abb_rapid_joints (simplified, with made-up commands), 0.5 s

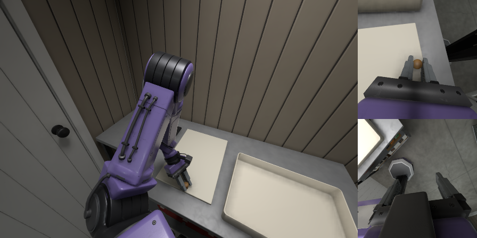R joints 170 75 46 105 42 164 135, 374 -403 356, 0 0 -100, 0 -100 0, 94. L joints 144 12 -36 134 77 -60 21, 307 310 30, 9 -58 -81, -99 -16 0, 23. Torso joints 748. Base. Head 55 36. Camera 100 71 620, 46 66 -59, 82 -58 0
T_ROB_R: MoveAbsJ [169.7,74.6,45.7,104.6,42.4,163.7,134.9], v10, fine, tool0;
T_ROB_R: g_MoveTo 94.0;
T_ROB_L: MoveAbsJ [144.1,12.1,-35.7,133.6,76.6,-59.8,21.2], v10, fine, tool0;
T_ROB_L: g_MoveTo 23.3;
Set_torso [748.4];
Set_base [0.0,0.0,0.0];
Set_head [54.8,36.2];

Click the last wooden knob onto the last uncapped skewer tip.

T_ROB_R: MoveAbsJ [169.3,74.5,46.1,104.7,42.6,163.6,135.2], v10, fine, tool0;
T_ROB_L: MoveAbsJ [153.6,7.7,-47.9,132.1,73.0,-71.8,36.7], v150, fine, tool0;
T_ROB_L: g_MoveTo 13.3;
Set_head [54.7,36.2];
